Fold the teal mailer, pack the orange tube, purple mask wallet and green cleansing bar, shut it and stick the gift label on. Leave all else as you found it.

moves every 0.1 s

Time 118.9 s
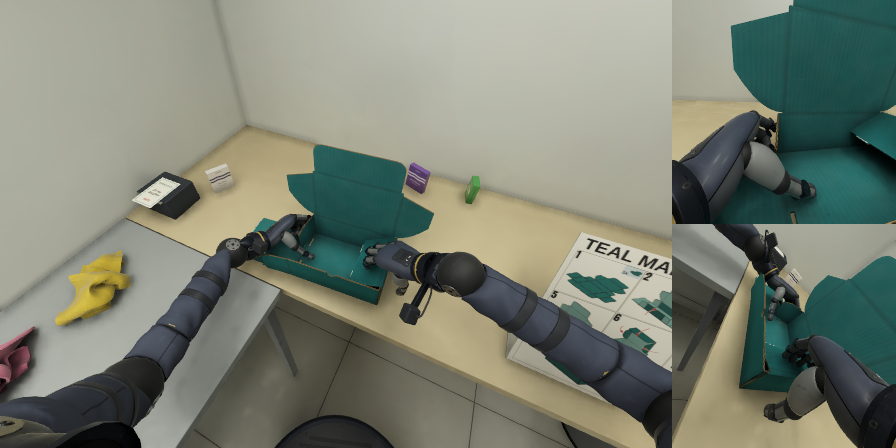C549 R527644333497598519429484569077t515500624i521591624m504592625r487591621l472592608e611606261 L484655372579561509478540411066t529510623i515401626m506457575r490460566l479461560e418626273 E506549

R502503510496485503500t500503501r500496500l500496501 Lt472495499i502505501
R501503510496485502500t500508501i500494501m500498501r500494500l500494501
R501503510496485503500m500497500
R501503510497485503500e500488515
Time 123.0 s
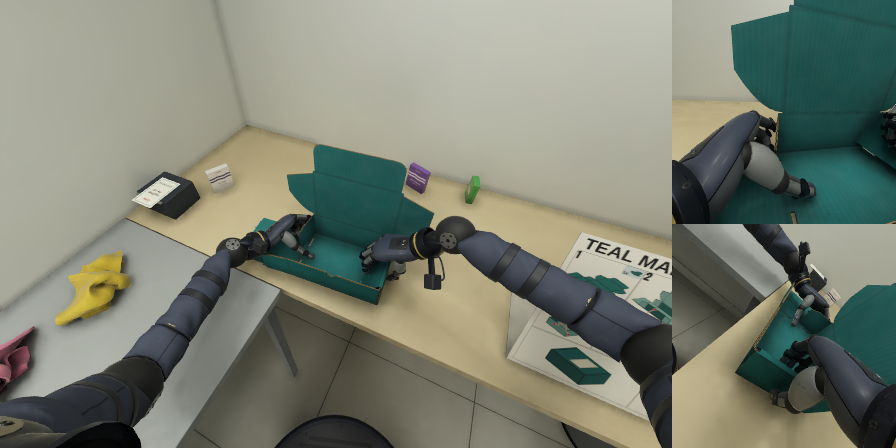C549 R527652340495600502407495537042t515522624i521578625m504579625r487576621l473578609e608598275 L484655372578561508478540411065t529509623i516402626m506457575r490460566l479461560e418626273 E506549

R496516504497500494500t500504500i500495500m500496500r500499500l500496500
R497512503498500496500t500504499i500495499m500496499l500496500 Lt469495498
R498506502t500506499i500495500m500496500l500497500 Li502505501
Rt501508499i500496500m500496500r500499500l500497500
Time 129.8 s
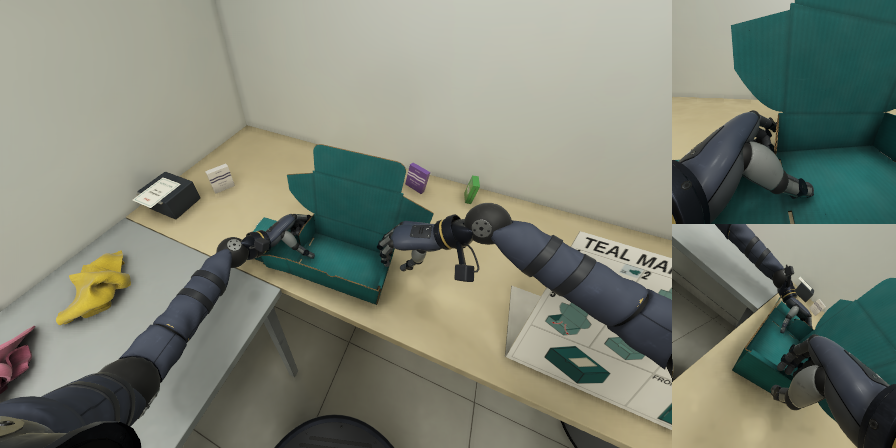C549 R534637339488599506408486536024t515527625i521565625m504567625r487567622l473569609e615593271 L483655373577563509480538410063t526508623i515402626m506457575r490460566l479461560e417625274 E506549

Ri500511502 Li502506501
hold
Lt471496498
Ri500512503
Li502506502
Lt471497497
Rm499501501 Lt470497497
Ri500513502
Lt470496497
Ri501513502m500501501 Lt469496497
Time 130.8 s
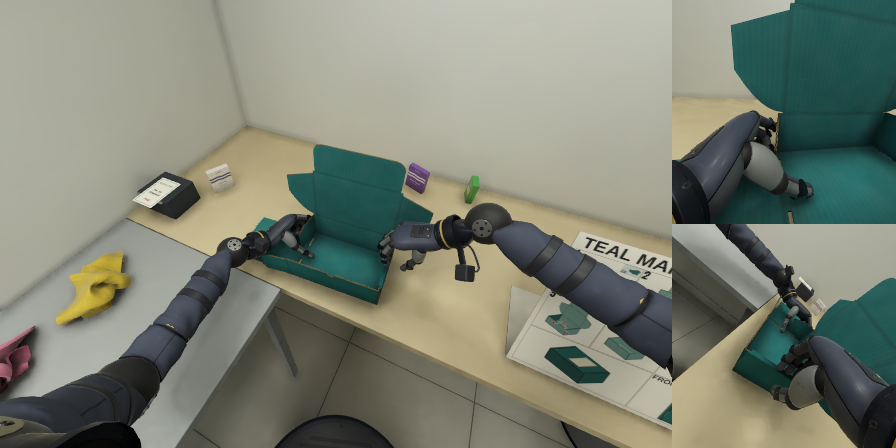C549 R534637339488599506408486536025t515527625i521566625m504567625r487567622l473569609e615593271 L483655373577563509480538409064t525508623i515401626m506457575r490460566l479461560e417625274 E506549

hold
Ri501514503 Li503506501
hold
R500517502
R500513502i500514502 L500515501502500503500
R499508502i500514501 L499515501501498504500
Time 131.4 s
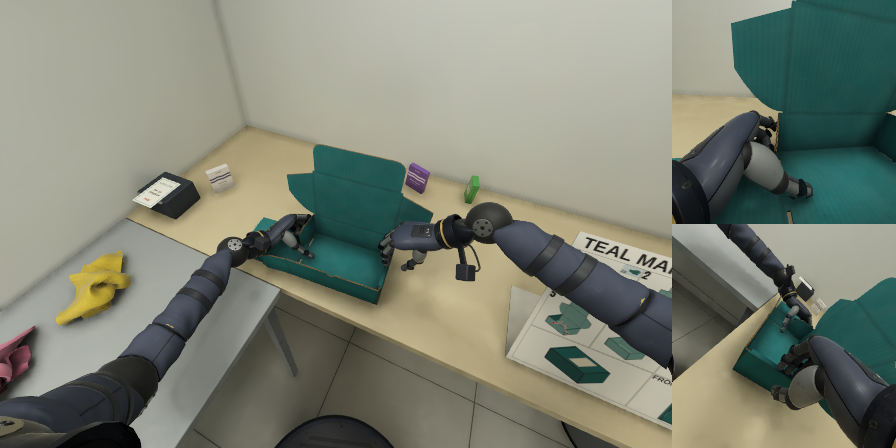C549 R534637338488599505408487536026t515527625i521567626m504568626r487567622l473569609e615593271 L483655373577563508481535408063t525508624i517403626m506457575r490460566l479461560e416625274 E506549

R498503502i500514501m500499500 L499516501500497504500i501506501
R498500502 L498516500500498504500i500506502
R498504502i500505500m500499499 Lt469496497i499506502
R499510502i500491499 L499514500503500503500t466495496i500504501
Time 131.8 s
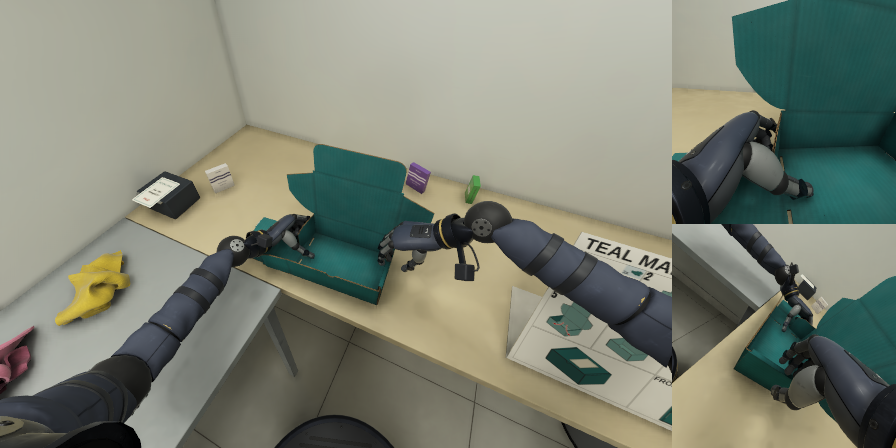C549 R534637337490599505408489537030t515527625i521578627m504566625r487567622l473569609e615592271 L483655372575565508483531406062t525508623i517405627m506457575r490460566l479461560e414624273 E506549

R500515502i500488499 Lt468496496i499503500
R500517502i500491499 Li500502500
R501517502i500494499 Lt469495497i499500500
Ri500495499m500504504r500501500
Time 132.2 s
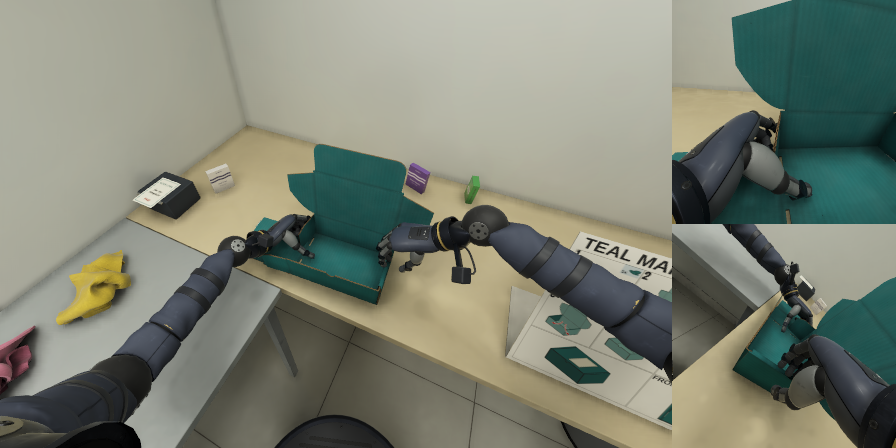C549 R534639338489599507408487536024t515527625i521570626m504563622r488566621l473569609e615593271 L483656373575565508484531406062t524507624i515404626m506457575r490460566l479461560e414624274 E506549

Ri500495499 Lt470496497
Ri500495499m500506505r500502500 Li501501500
Ri500494499m500507506 Lt468496496i501500500
Rm500508506 Lt470496497
Ri499494499m500509507 Lt469496497i500499500
Rm500511507
Rm500512508 Lt468496496
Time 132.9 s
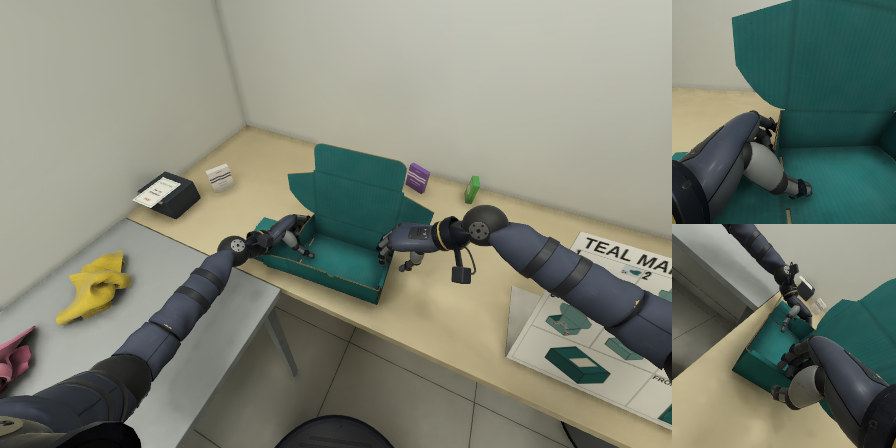C549 R534638339488599507408487536023t515527625i521568626m504562622r488568621l473569609e615594271 L483656373575565508483531406062t524506624i516402626m506457575r490460566l479461560e414624274 E506549

Ri500494498m499513507 Lt467496496
Ri500493498m499514508
Rm499515507 Lt468496496i500501500
Rm499516508
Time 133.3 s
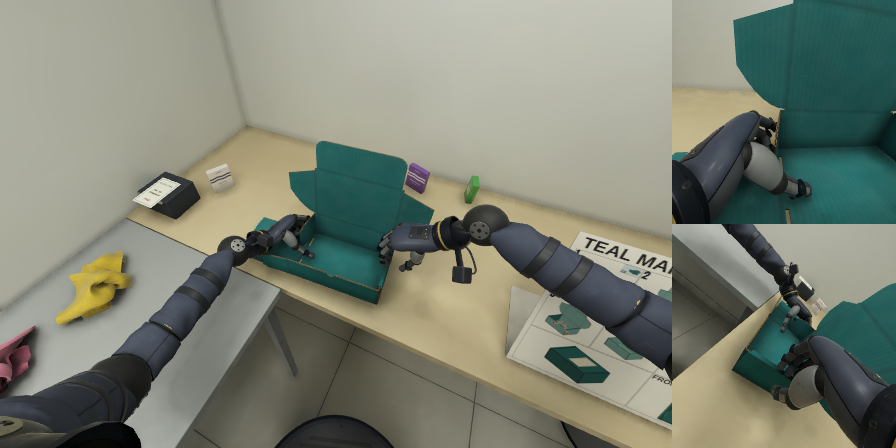C549 R534638339488599507408487537023t515527625i521566625m504563624r488568621l473569609e615593271 L483655373575565508484530406062t523506624i515401625m506457575r490460566l479461560e414624274 E506549

Li501500500
Rm499517507 Lt469496496
Rt500499499i500496499m499518506l500501500 Lt470497496
R502511501t500491500i500506500m499527505r500509500l500509500 Li501501500
R502503501t500484500i500515500m499533504r500516500l500516500 Lt471497496
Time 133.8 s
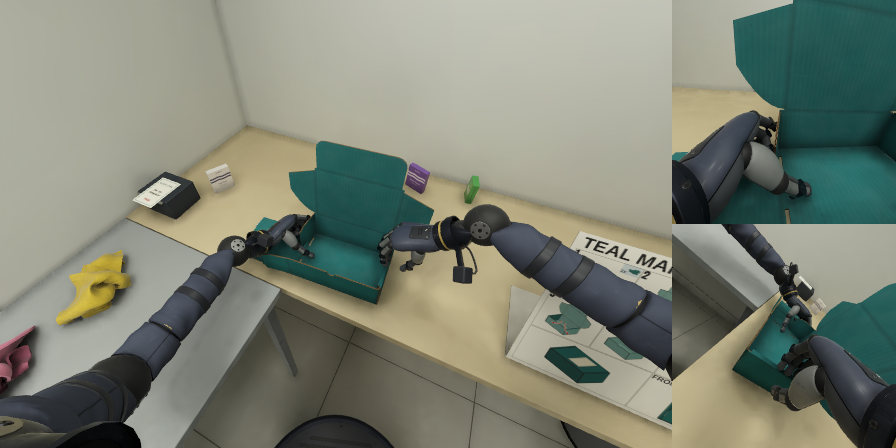C549 R534638338489599507408487537027t515525624i521568625m504566625r488569621l473571609e615593271 L483655373575565508484530406063t523506624i515401625m506457575r490460566l479461560e414624274 E506549

R497495504497500498500i500516499m499534502r500513500 Lt471497497
R489490508497500498500i500513500m499535499r500508500 Lt471497497i500501500
R479490515498501497500i500505500m500498497 Li500498500
R469496521498502495500i500500501m501486499 Lt472497497i500494499
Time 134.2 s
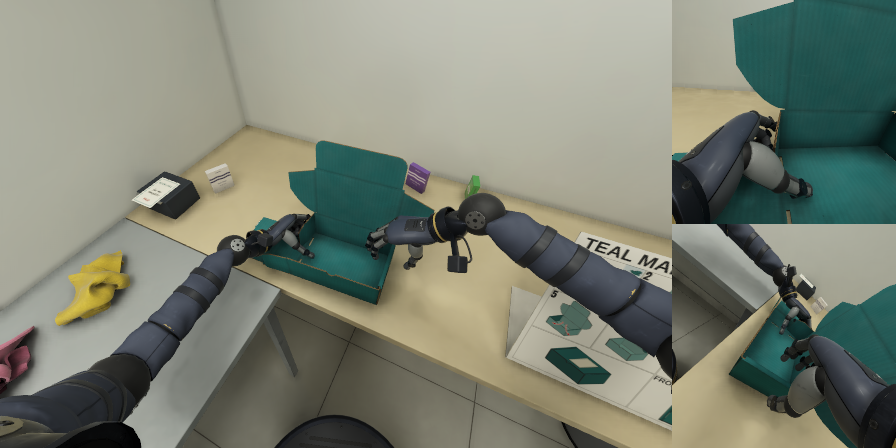C549 R530634340492600504408491538067t515511625i521584625m503601626r487583621l473585609e612592276 L483655372575566508483530406063t525507624i516402625m506457575r490460566l479461560e413624274 E506549

R464501524497502494500m501482499 Li500493499
R464505525497502495500 Lt472497497i499495499
R473518519499501496500
R486534510500501498500e483509506
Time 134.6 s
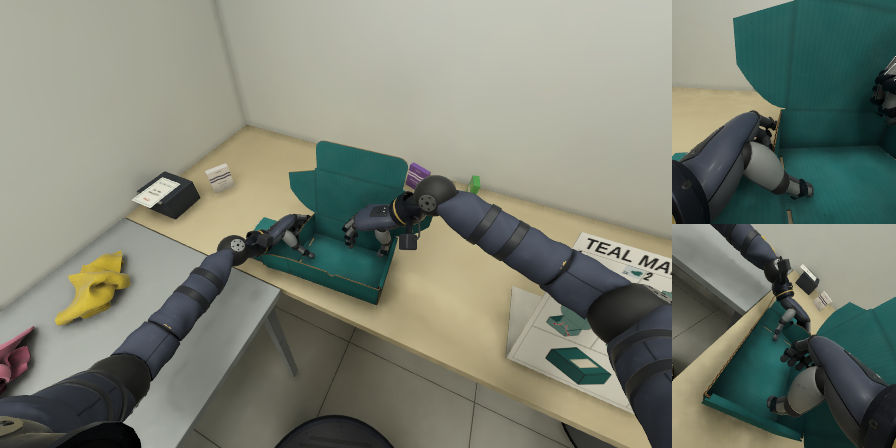C549 R517636348499600500408499540057t515511625i521583626m504584625r487583621l473585609e598593288 L483656372575566508483530406067t526507623i515395624m506457575r490460566l479461560e414624273 E506549

R496544504
R500545503500500500500
R500539503
R499528503 Lt473498497
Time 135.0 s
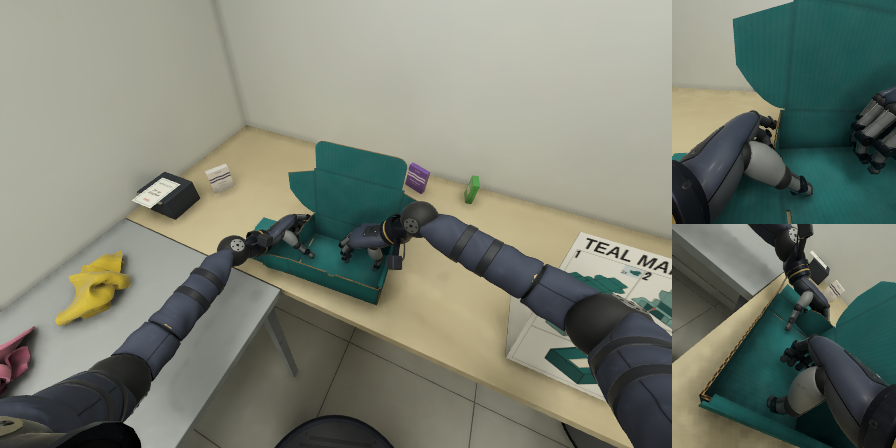C549 R515652349500600500408500540057t515511625i521583626m504584625r487583621l473585609e594599286 L483656372575566508483530406066t525506624i515394623m506457575r490460566l479461560e413624274 E506549

R499519501
R499515499 Lt475500496
R498513499 Lt475500497
R498518498 Lt476501497
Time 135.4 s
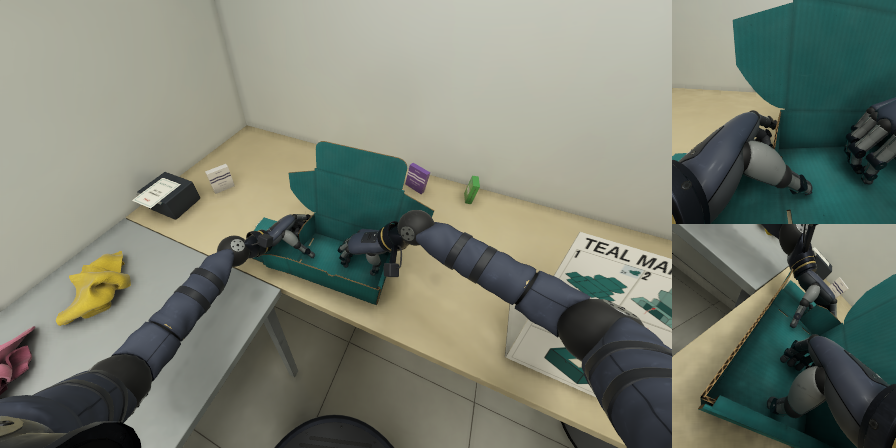C549 R515658350500600501409499540059t514509624i521582626m504583625r487583621l473585609e592601286 L483656373575566508483531406064t525505625i515394623m506457575r490460566l479461560e414624274 E506549

R499519498 Lt477502497
R500519497t502504500i501503500 Lt479503497
Lt480503497
Rt503505500i502504500 Lt481503497
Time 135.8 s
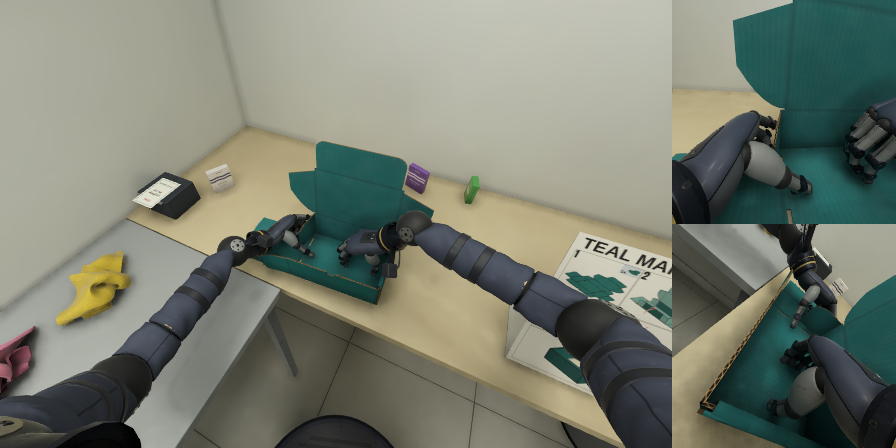C549 R514658350500600502409499541059t513507624i520580625m504583625r487583621l473585609e592602286 L483656373575566509483531407065t526505624i515394623m506457575r490460566l479461560e414624274 E506549

Rt503506500i502505500 Lt482503498
Rt504507501 Lt483503498
Rm500499501 Lt483502498
Rt505508501i501504501 Lt484502498
Rt505509501i501504501 L501513500t485502499
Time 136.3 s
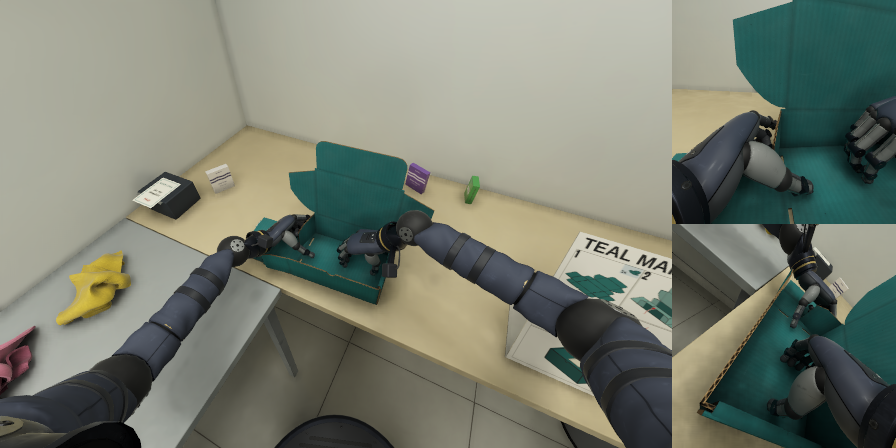C549 R514658350500600502409499540060t513507624i521582625m504583625r487583621l473585609e592602286 L483656373574566509483531407064t527505624i515394623m506457575r490460566l479461560e414624274 E506549

Lt486502499
Rt506510501 Lt486502499
Rt505507500i500502500 Lt488503499
Rt503509500i500498500m500498500 Lt488504499
Rt502514499i500494499m500496499 Lt488504499
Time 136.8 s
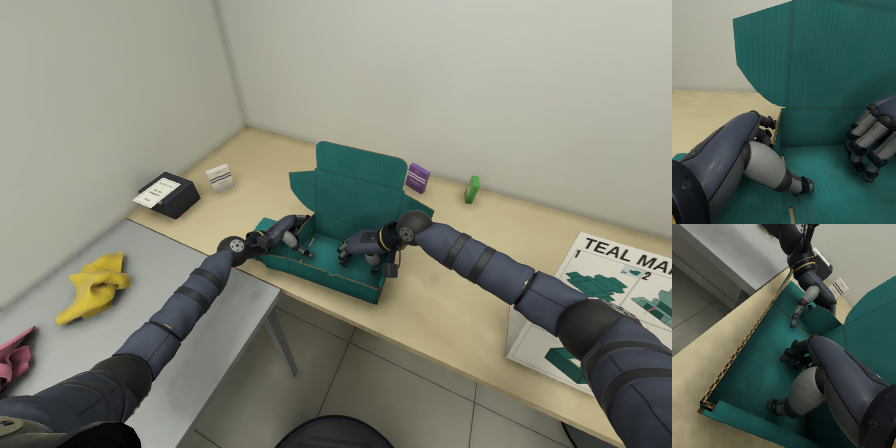C549 R514658349500600502408499540060t513507624i521582625m504583625r487583621l473585609e593602286 L482656373574566509482532407064t529504624i515394623m506457575r490460566l479461560e414624274 E506549

Rt503519499i500492500m500496500 Lt488503500
Rt503518499i500493500 Lt484503499
Rt503516499i500495500m500499500
Rt502511500i500497500 Lt488504499
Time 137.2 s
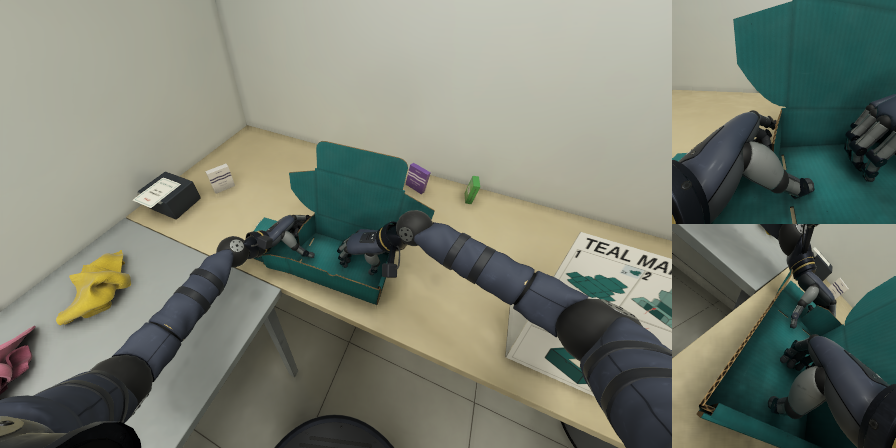C549 R514658349500600502409499541054t513512624i521581625m504580625r487583621l473585609e593602286 L482656373574566509482532407064t528504623i515394623m506457575r490460566l479461560e414624274 E506549

R502519498t502506500i500498500m500501500 Lt485503499
Rt502503500i500499500m500502500 Lt487504500
Rt502502500i501500500
Rt502501501
Ri501501501m500502501 Lt486503500
Rt502501501
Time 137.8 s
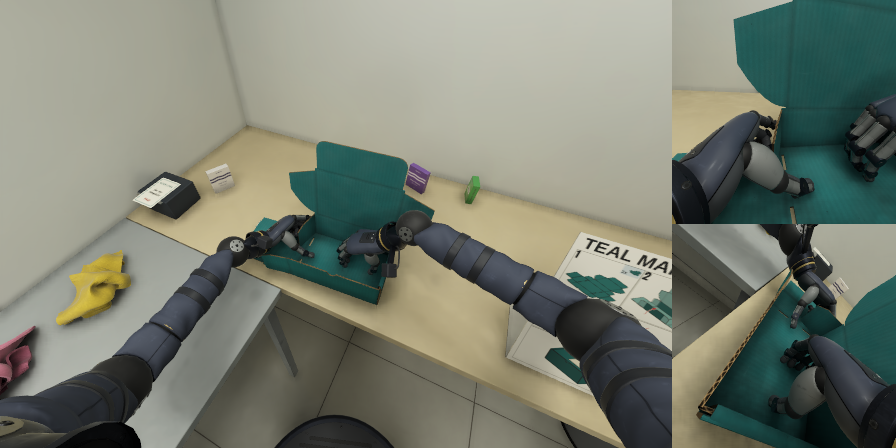C549 R514658349500600502409499541053t513512624i521580625m504581625r487583621l473585609e592602286 L482656373575566509482532407063t529504623i515394623m506457575r490460566l479461560e414624274 E506549

Rt502500501 Lt485503499
Lt484503499
Rm500502500
Lt483503500
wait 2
L506507501500501502500t482503499
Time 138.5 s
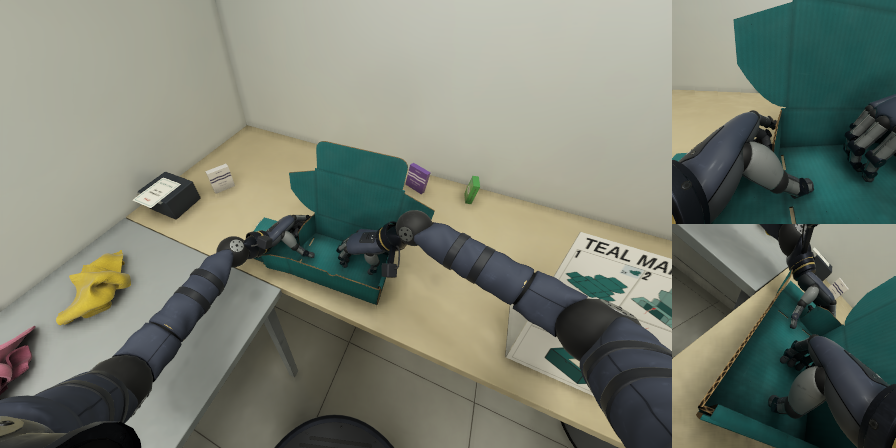C549 R514658349500600502409499541054t513512624i521580625m504582625r487583621l473585609e592602286 L483656373575566509482532407063t528504623i515394623m506457575r490460566l479461560e415624274 E506549

Ri500502500 L509502501498503503500
L510499502496503503500t481502499
L508495503496503503500t482501499m500500499
L498490505498503502500
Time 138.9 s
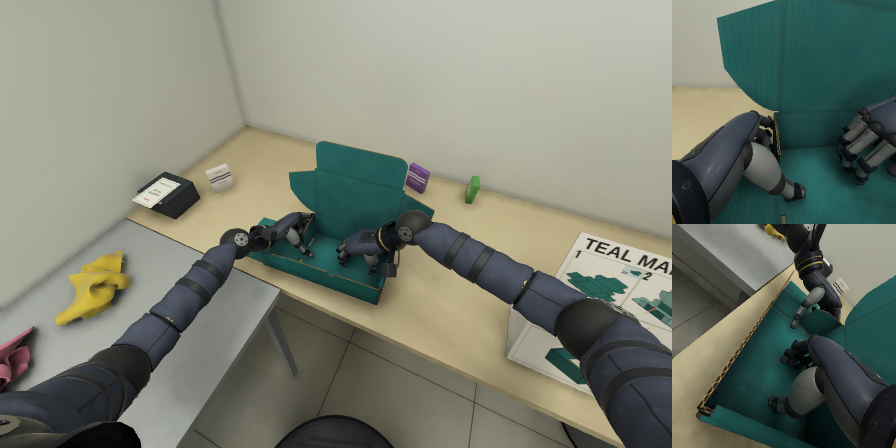C549 R514658349500600501409499540054t514512624i521580625m504582625r487583621l473585609e592601286 L485655372573569502478526406066t515506623i514394623m506457575r490460566l479461560e413622277 E506549

L487487507499502502500t492495501i501507502
L477485508500501503500t505499502i501508503
L472485506500501505500t509501502i500505502
L468488500499501509500t510503501
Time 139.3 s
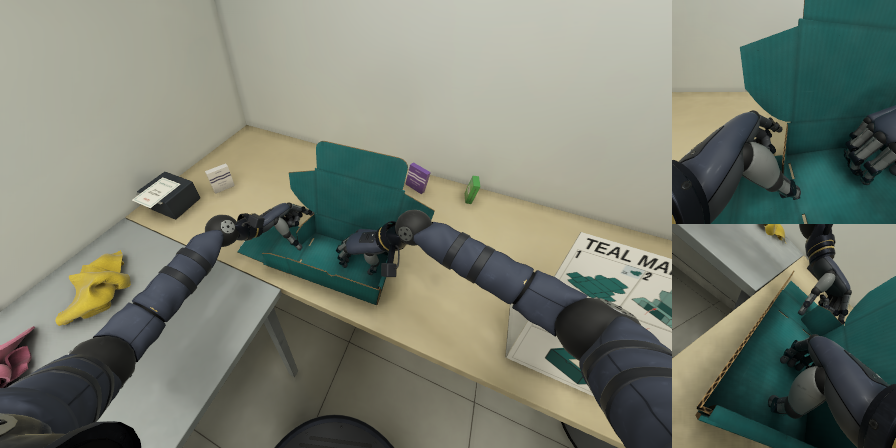C549 R514658349500600501408500540054t514512624i521580625m504582625r487583621l473585609e592601286 L479648374570571499475524406061t507504624i515400625m506457574r490460566l479461560e407617279 E506549

L467492493498501514500
L467496488498502517500
L468497487498502518500
L469497487498502518500
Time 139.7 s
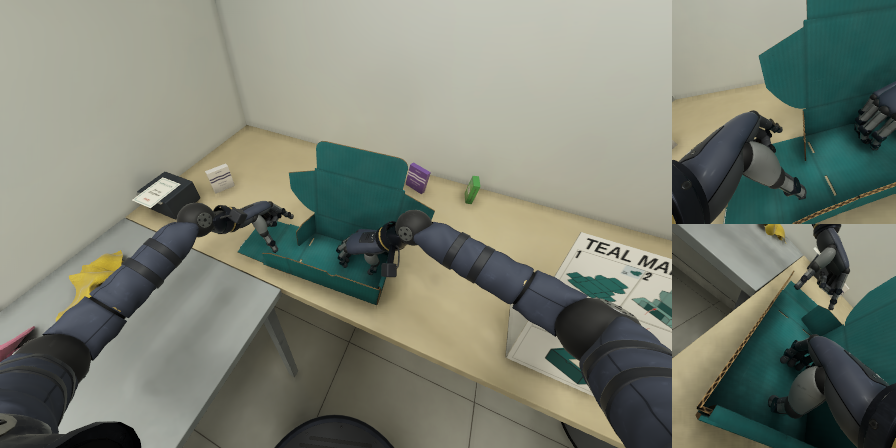C549 R514658349500600501408500540054t514512624i521580625m504582625r487583621l473585609e592601286 L462645368550586496468515407063t515506625i515400626m506457574r490460566l479461560e394610277 E506549

L471497488498502517500
L476499491498501513500
L483500495498501509500
L492501499498501505500
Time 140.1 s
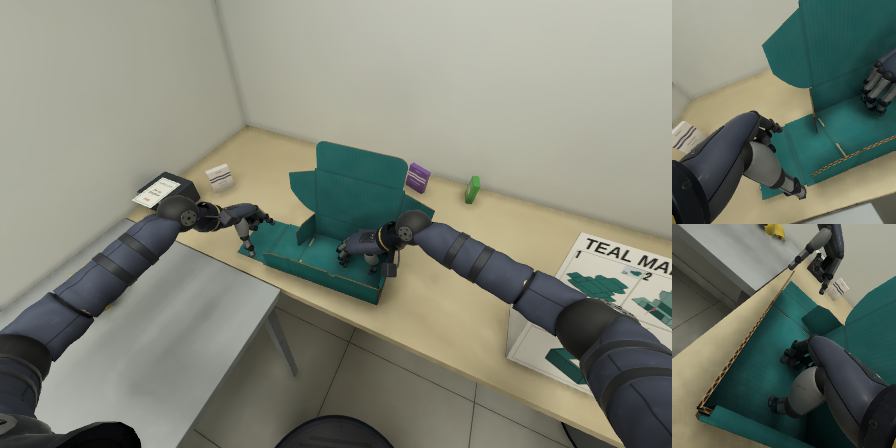C549 R514658349500600501408500540054t514512624i521580625m504582625r487583621l473585609e592601286 L451644363532595494464506407063t515506625i515400626m506457574r490460566l479461560e387603275 E506549

L498501502
hold
L501502502500500500500
hold
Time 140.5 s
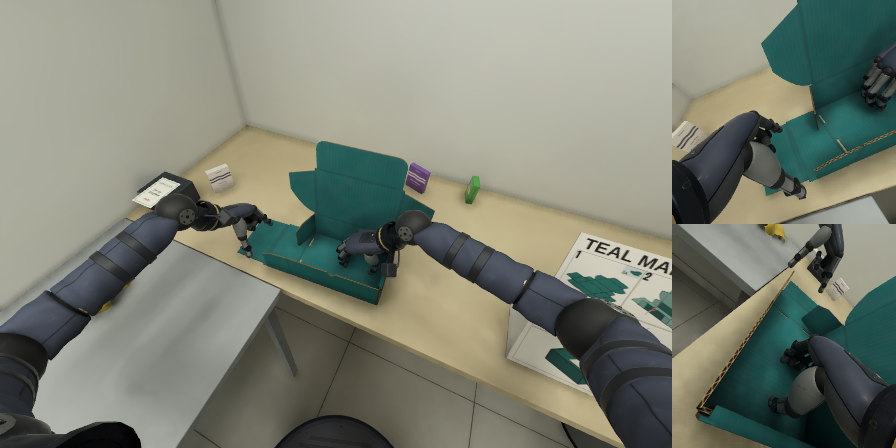C549 R514658349500600501408500540054t514512624i521580625m504582625r487583621l473585609e592601286 L450643363530595493463505407063t515506625i515400626m506457574r490460566l479461560e386603275 E506549

hold
L509505498
L518508494
L524510494
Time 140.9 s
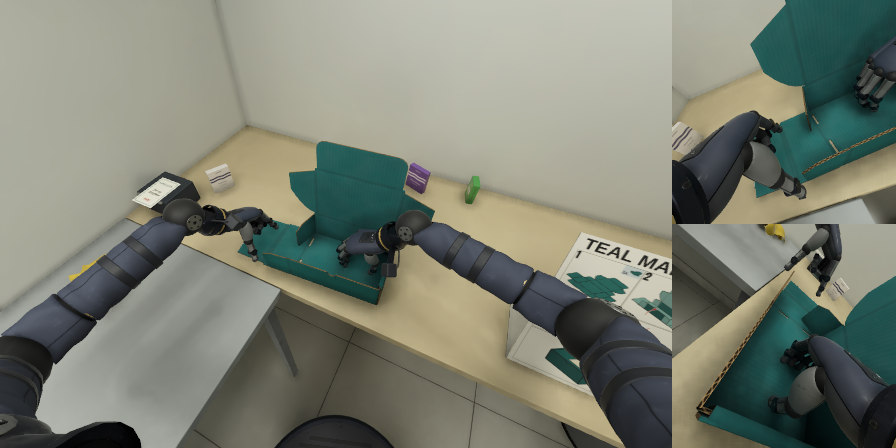C549 R514658349500600501408500540054t514512624i521580625m504582625r487583621l473585609e592601286 L455645361530595493464505407063t515506625i515400626m506457574r490460566l479461560e388604275 E506549

L525509499
L524508512
L523505524
L526504520
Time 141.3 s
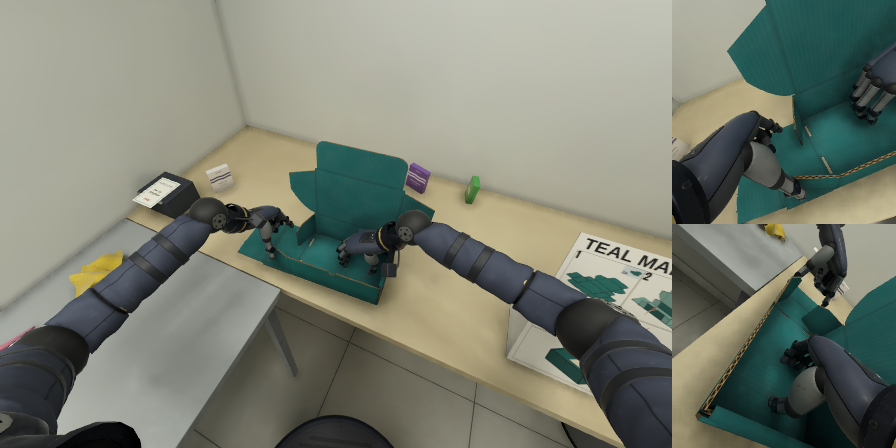C549 R514658349500600501408500540054t514512624i521580625m504582625r487583621l473585609e592601286 L465647366530595493463505407064t514507624i515400626m506457574r490460566l479461560e395609280 E506549

L530503509
L532502498t501499500
L533502491500500500500
L533502488t503499500
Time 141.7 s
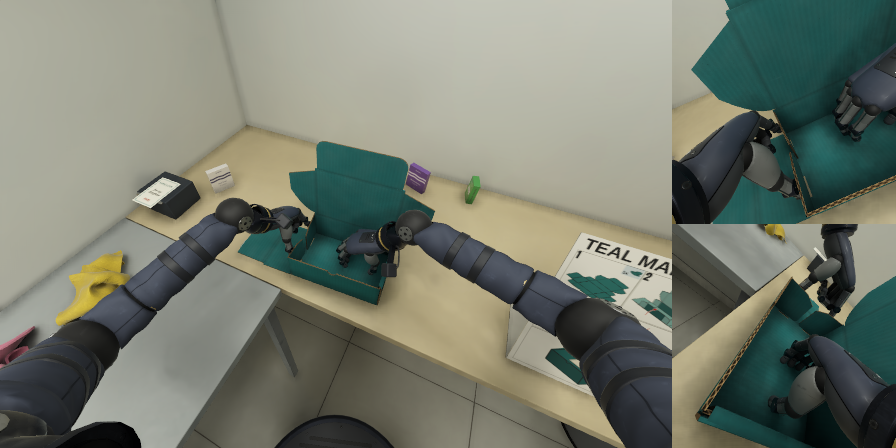C549 R514658349500600501408500540054t514511624i521580625m504582625r487583621l473585609e593601286 L478647363530595493463505407062t511505624i514400625m506457574r490460566l479461560e403612283 E506549

L534502487t504495501i501505501
L531502488t504485503i502514503m500500497r500500497l500500497
L525502491t503482502i502518502l501500497
L514502496t502491501i501508501m500500497r500500497
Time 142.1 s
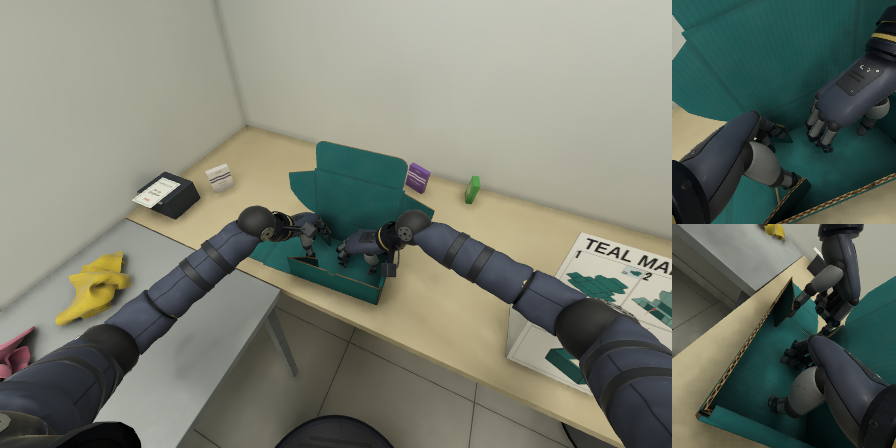C549 R514658349500600501408500540054t514512624i521580625m504582625r487583621l473585609e592601286 L489647359530595493463505407043t514493627i515413628m506457572r490460564l479461557e409616283 E506549

L503502501t501502500i500498500m500500497r500500497l501499497
L489501507t501509499i500491499m500500497r500500497
L478500512t500511499i500490499m500500497r500500497
L468499516t500509499m500500497r500499498l500499498
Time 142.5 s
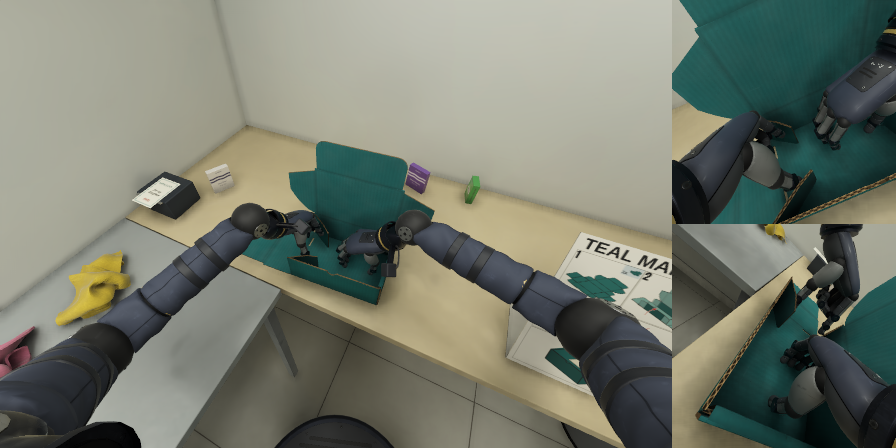C549 R514658349500600501408500540054t514512624i521580625m504582625r487583621l473585609e592601286 L484647361530595493463505407048t515497626i515411628m506457568r490460560l479460554e407615283 E506549

L462499518500501500500t500498499i500501499m500499498e478485501
L458497516502502502500t501481500i501517500r500498499e475483499
L457497511504504505500t502464497i502534497
L460497500507507508500t502464494i502534494m500500498r500499498l500500499
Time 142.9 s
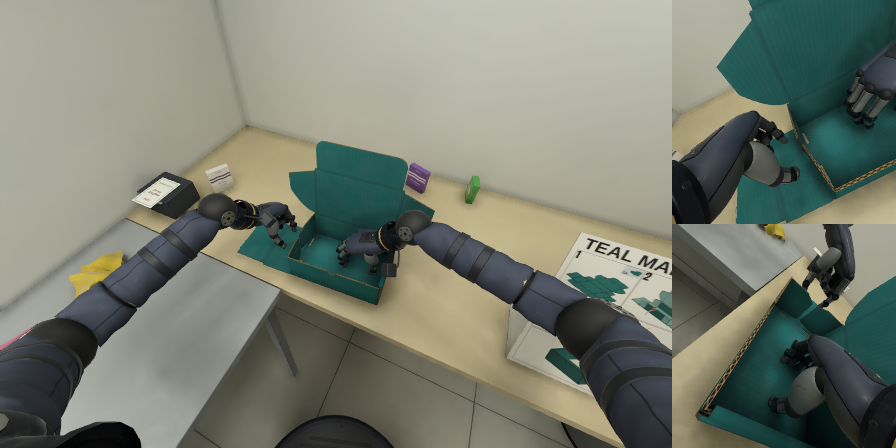C549 R514658349500600501408500540054t514512624i521580625m504582625r487583621l473585609e592601286 L465645366525597497459508409015t516474625i517433627m506456566r490459559l479459553e397608282 E506549

L471498494507507508500t500515498i499484498m500501508r500501507l500502507
L487500496504504504500t499523495i498478490l500502507
Lt499519488i499482483m500500508
Lt500501483i501501483
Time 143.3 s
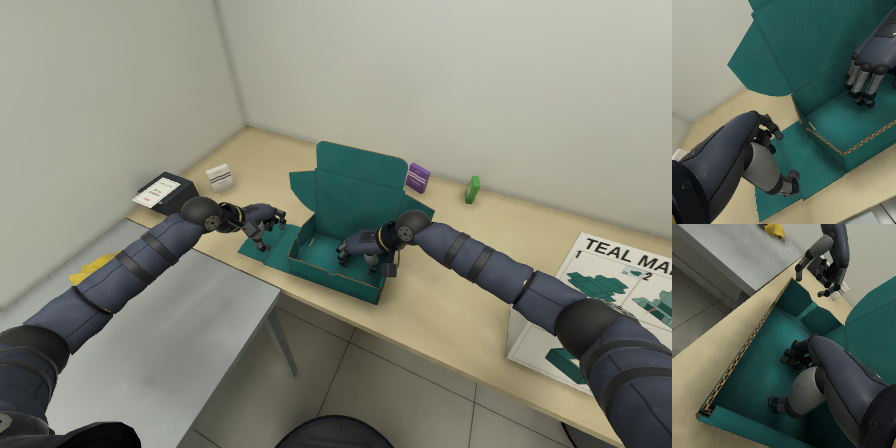C549 R514658349500600501408500540054t514512624i521580625m504582625r487583621l473585609e592601286 L460644364520598501454511412032t516486616i516421613m506457574r490460566l479461560e391605279 E506549

R501502503500500500500 Lt500495487i501507491
L500502502t501492493i501503497
Rt501499500 Lt500498498i500504500
Lt500496499i500502500
